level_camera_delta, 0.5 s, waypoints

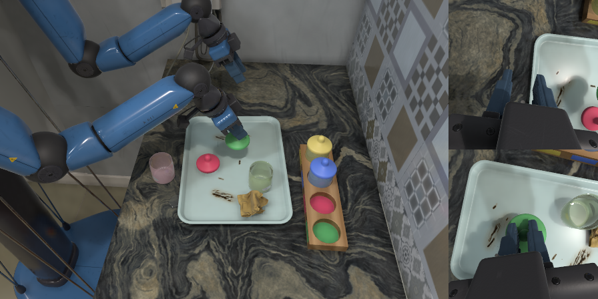R 33 639 624, 45 87 20, 38 2 -92, 16. L 40 602 815, 50 87 -4, -8 0 -100, 32. Base. Camera 752, -1 75 66, 100 1 0

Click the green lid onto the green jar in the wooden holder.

R512489479499508499484 L500500500 B500500500
